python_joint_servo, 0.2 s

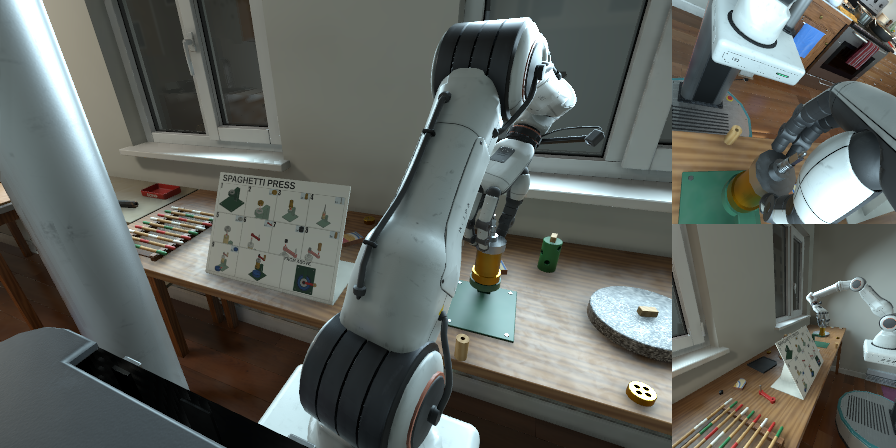R joints 12 36 72 -43 143 144, 548 -75 1009, -6 3 -100, -85 52 7, 50, tips 20 31 176, 34 103 178, 9 101 178, -14 61 80, -31 59 72. Torso joints 503. Base. Camera -169 -95 1397, 78 42 -46, 44 -90 -7
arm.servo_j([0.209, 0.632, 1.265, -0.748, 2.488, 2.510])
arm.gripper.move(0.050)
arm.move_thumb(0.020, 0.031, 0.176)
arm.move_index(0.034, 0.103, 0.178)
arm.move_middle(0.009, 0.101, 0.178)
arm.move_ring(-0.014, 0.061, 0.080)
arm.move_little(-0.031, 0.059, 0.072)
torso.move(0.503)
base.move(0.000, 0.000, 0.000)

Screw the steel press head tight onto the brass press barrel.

arm.servo_j([0.216, 0.631, 1.269, -0.727, 2.475, 2.526])
arm.gripper.move(0.052)
arm.move_thumb(0.020, 0.029, 0.176)
arm.move_index(0.034, 0.104, 0.178)
arm.move_middle(0.009, 0.102, 0.178)
arm.move_ring(-0.014, 0.062, 0.079)
